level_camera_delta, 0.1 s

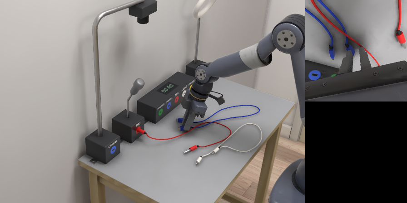R 144 964 1335, -28 96 -5, 24 2 -97, 18. Base. Camera 996, 1 54 84, 100 -2 0

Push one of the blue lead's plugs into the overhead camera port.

R497508506520500505501 B500500500
